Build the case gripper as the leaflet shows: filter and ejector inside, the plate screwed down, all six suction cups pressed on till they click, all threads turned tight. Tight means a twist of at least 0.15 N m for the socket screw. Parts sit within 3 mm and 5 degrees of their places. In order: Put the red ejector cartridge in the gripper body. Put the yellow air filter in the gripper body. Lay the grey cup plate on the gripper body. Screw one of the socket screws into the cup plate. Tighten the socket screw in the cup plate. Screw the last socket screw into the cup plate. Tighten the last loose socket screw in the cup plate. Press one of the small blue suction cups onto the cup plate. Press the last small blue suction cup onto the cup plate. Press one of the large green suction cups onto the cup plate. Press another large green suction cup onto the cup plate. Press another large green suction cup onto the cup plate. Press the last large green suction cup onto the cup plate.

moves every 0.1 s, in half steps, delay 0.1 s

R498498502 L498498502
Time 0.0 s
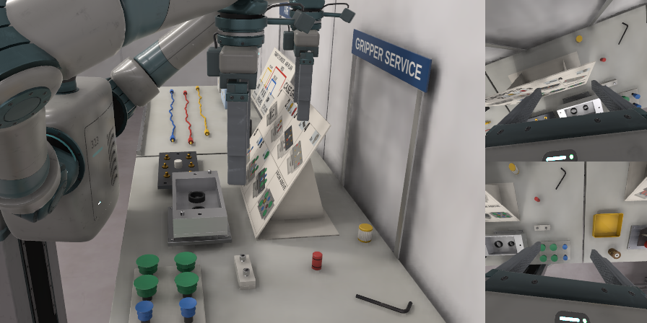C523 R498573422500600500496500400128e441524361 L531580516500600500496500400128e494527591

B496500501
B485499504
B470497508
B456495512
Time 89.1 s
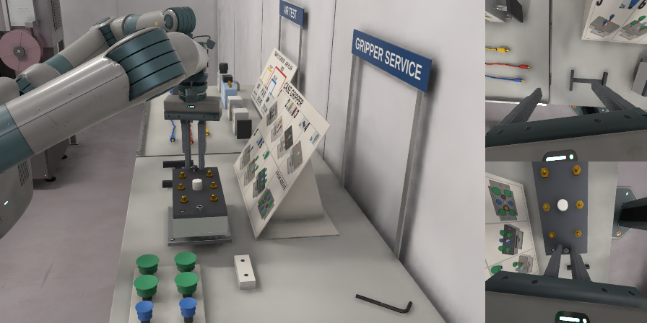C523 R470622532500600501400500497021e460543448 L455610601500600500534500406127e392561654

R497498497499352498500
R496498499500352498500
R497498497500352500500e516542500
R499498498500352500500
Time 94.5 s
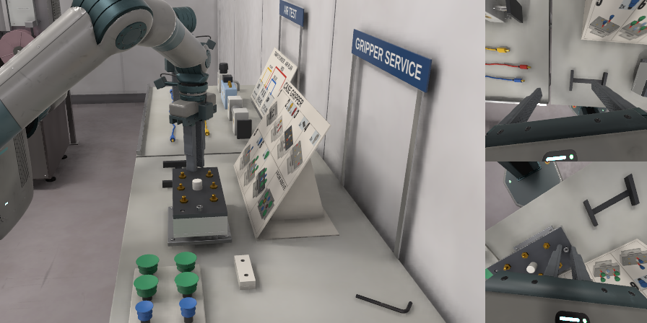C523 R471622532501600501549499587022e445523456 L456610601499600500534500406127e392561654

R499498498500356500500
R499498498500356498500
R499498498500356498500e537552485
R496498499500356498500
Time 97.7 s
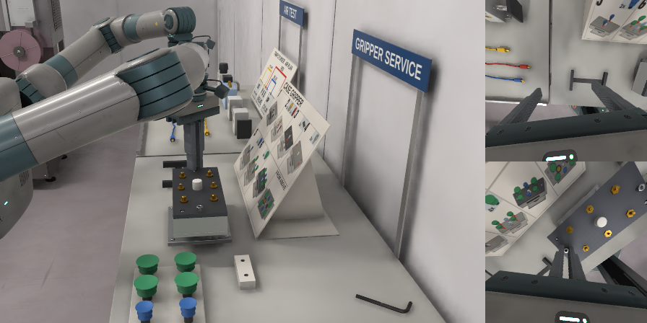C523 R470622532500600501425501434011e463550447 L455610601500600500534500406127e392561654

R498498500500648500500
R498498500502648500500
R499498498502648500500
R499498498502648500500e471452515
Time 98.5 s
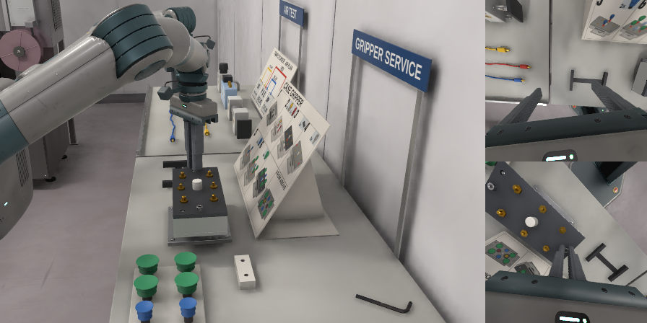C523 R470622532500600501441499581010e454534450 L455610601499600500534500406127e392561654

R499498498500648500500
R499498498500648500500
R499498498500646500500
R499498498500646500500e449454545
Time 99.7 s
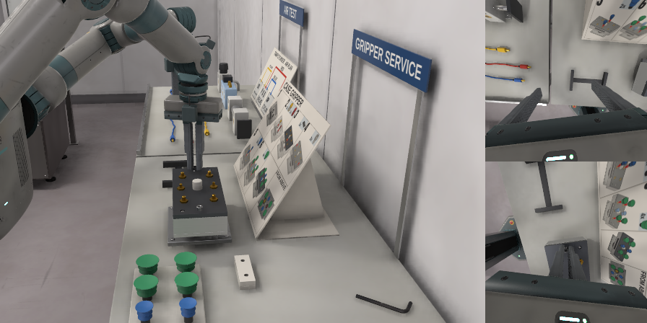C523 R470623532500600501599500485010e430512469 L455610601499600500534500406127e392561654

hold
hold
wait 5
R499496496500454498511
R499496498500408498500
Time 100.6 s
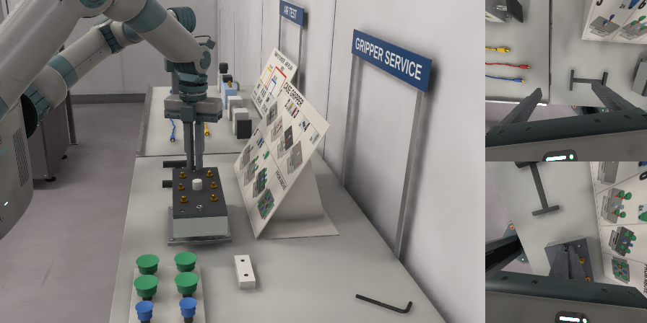C523 R470623532500600501597500475010e429512471 L455610601499600500534500406127e392561654

R497498495500370500500e571542440
R499500498500356500500
R499500498500354500500
R500498498500354498500
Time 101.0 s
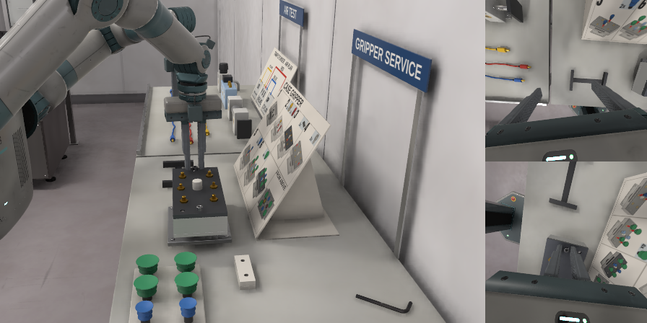C523 R470622532500600501594500534021e437516463 L455610601500600500534500406127e392561654

R498498500500354498500
R499496498500352498500
R499498498500352498500
R499498496500352498500
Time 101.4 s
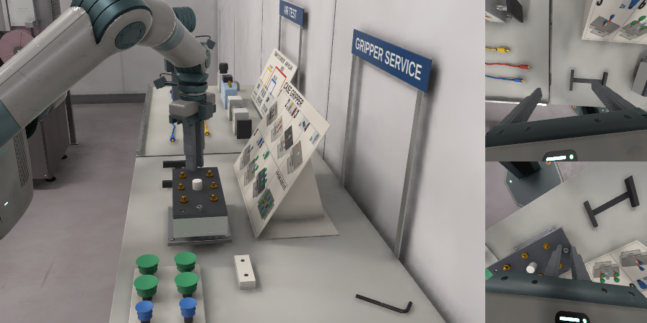C523 R470622532500600501538499592021e446524456 L455610601500600500534500406127e392561654

R499500498500354498500
R497498497500354500500
R496498499498354500500
R499498498498352500500e534554488
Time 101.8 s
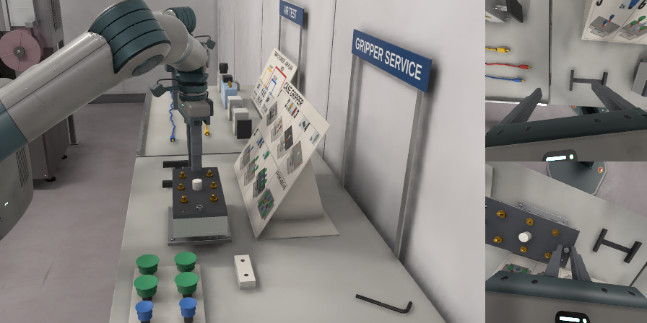C523 R470622532500600501467499594021e454533450 L455610601500600500534500406127e392561654

R499498498500352498500
R499498498500352498500
R497498497500352498500
R499500498500352500500e523548498
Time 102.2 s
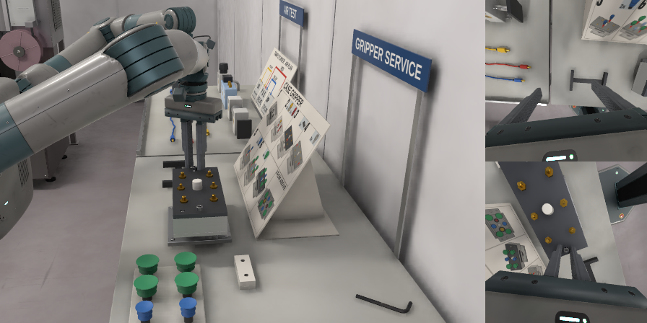C523 R470622532500600501404500529021e459542448 L455610601500600500534500406127e392561654

R498500500500352500500
R498500500498354500500
R499498498499354498500
R499498498500354498500
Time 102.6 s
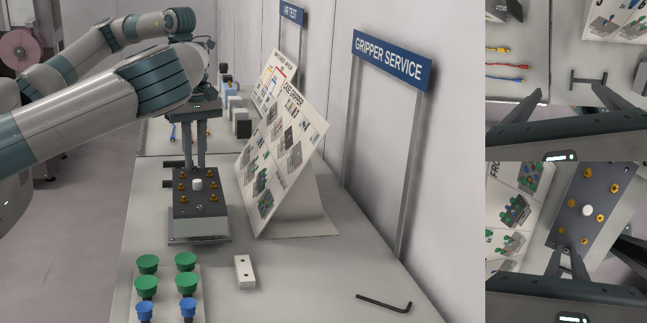C523 R470622532500600501414500449021e463549447 L455610601500600500534500406127e392561654

R497498497500356500500
R497498497500360500500e509528504
R499498498499360498500e505518505
R498498500499358498500
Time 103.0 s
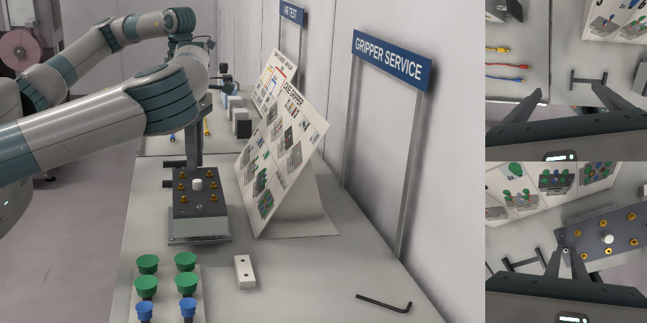C523 R470622532500600501469501405021e465556446 L455610601500600500534500406127e392561654

R496498499499354498500
R497500497500356500500e509532504
R499498498500390500500
R499498498500438500478
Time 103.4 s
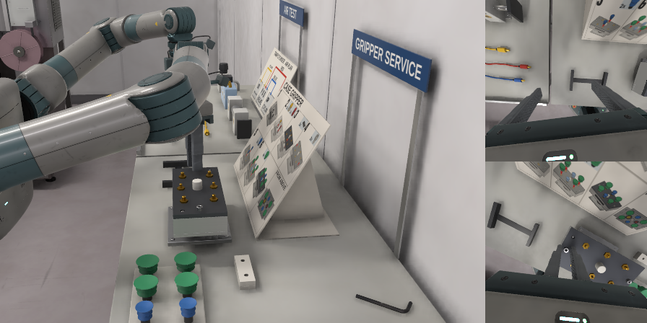C523 R470622532500600501556500417021e466560447 L455610601500600500534500406127e392561654

R499498498500512500500
R498498500500576500500
R499498498500620500500
R499498498500640500500
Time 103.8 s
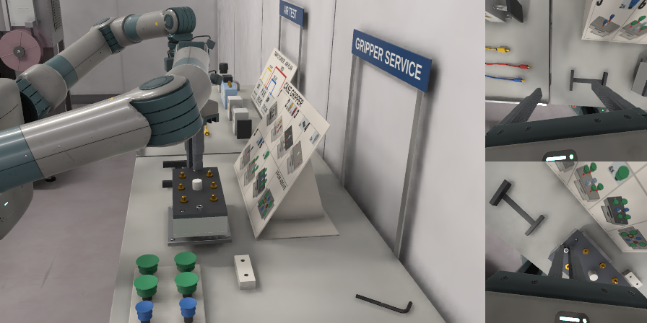C523 R470622532500600501565501424012e466560447 L455610601500600500534500406127e392561654

R499498498500646500500e489464503
R499498498500648500500
R499498498500648500500
R499498498500648500500
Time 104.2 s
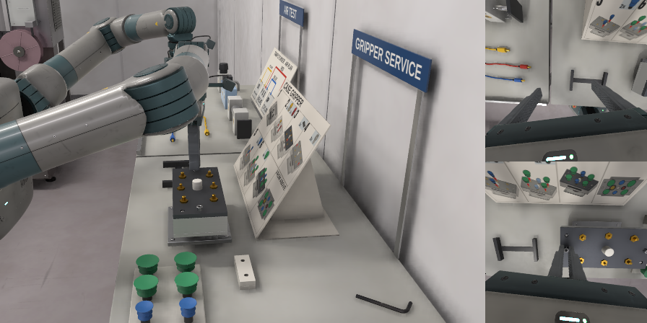C523 R470622532500600501501501400012e465555447 L455610601499600500534500406127e392561654

R499498498502648500500e483460504
R499498498502648500500
R499498498502648500500
R499498498500648500500
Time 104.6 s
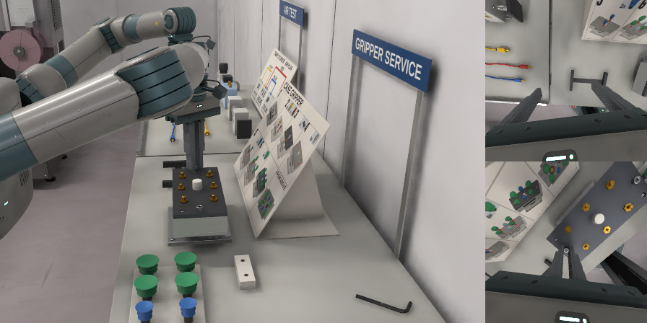C523 R470622532500600501420500440012e462548447 L455610601499600500534500406127e392561654

R499498498500648500500e476454513
R499498498500648500500
R499498498500648500500
R499498498500648500500e468450519
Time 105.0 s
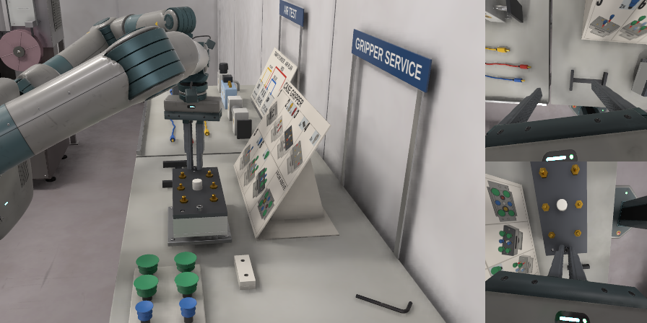C523 R470622532500600501402500519012e458541448 L455610601499600500534500406127e392561654

R499498498500648500500
R499498498500646500500
R499498498500646500500
R499498498500648500500e459450531
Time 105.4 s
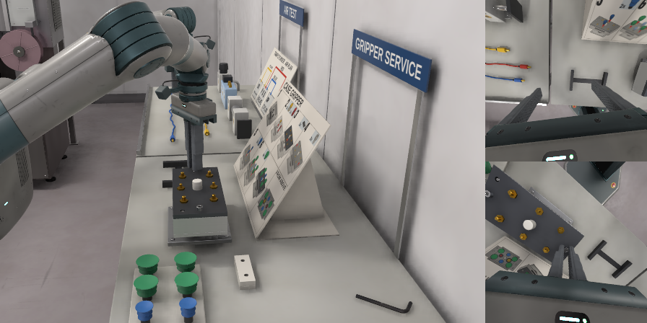C523 R470622532500600501440500580012e453532451 L455610601499600500534500406127e392561654

R499498498500648500500
R499498498500648500500
R499498498500648500500
R499498498500648500500e445454546
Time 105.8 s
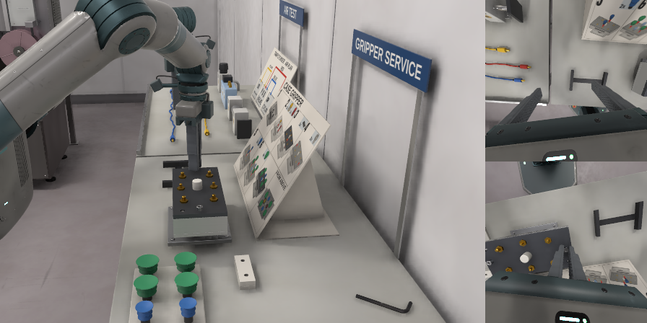C523 R470622532500600501529499596012e446524456 L455610601499600500534500406127e392561654

R499498498500648500500
R499498498500646500500
R499498498500646500500
R499498498500644500500
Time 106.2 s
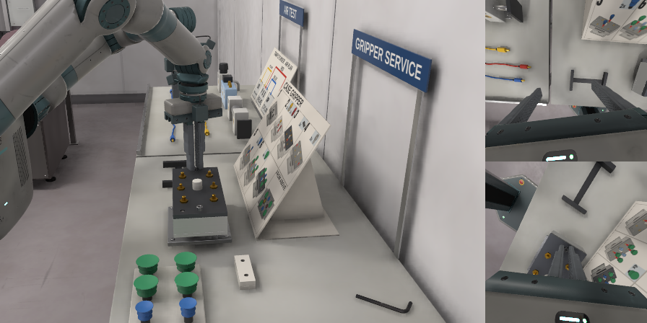C523 R470623532500600501590500543012e437516463 L455610601499600500534500406127e392561654

R499498498500610500500
R499498498498566500500
hold
hold
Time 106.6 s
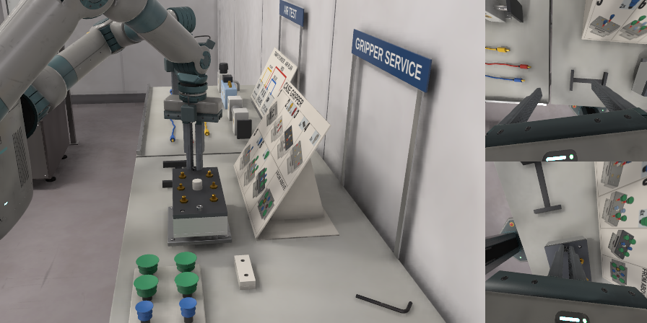C523 R470623532500600501598500478012e429512470 L455610601499600500534500406127e392561654

hold
hold
R499498498500452498510
R499498498500406498500
